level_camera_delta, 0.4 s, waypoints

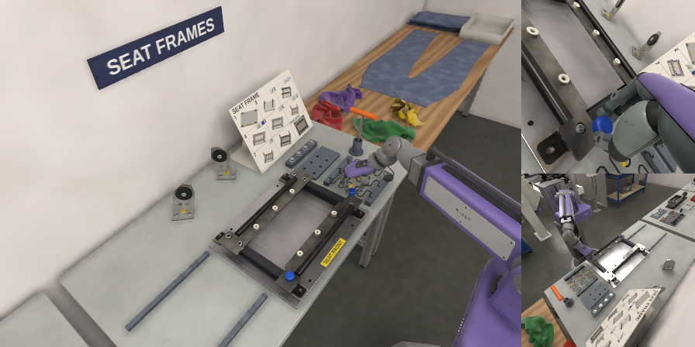R 285 891 865, 0 100 1, -96 -1 28, 18, tips 15 29 122, 25 61 122, 6 63 123, -8 28 64, -17 31 56. Base. Camera 999, -3 68 74, 100 4 0

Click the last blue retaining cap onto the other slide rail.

R501498482499497500485t506536481i496483494m499479490r500500498l501500502 B500500500
